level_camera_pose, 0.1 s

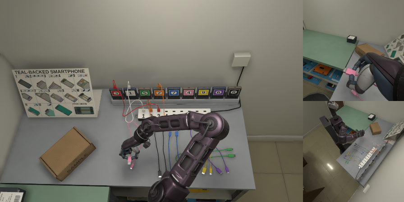R -183 1050 345, -5 84 -54, -100 0 10, 5, tips 15 26 90, 15 50 91, 5 38 53, -9 36 47, -18 35 43. Base. Camera 1240, -7 85 52, 100 8 0
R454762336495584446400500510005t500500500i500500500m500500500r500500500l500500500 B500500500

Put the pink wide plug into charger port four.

R455762336495584446401500510000t501510495i502490494 B458489500
